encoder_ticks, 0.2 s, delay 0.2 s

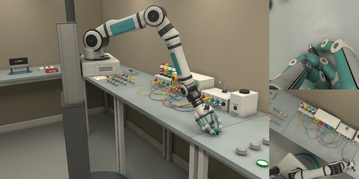R joints 33 64 96 50 -24 156, 562 -424 12, 30 -57 -77, -36 68 -64, 18, tips 0 30 94, 21 -7 146, -2 -7 133, 7 -12 113, -21 -7 146. Torso joints 767. Base. Camera -125 -1477 578, 25 93 -27, 96 -27 -3
2426,2779,3137,2615,1770,3822,18,0,30,94,21,-7,146,-2,-7,133,7,-12,113,-21,-7,146,767,0,0,2048

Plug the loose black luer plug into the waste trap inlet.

2427,2779,3138,2611,1770,3826,18,0,28,98,21,-7,146,-2,-7,132,10,-14,107,-21,-7,146,767,0,0,2048
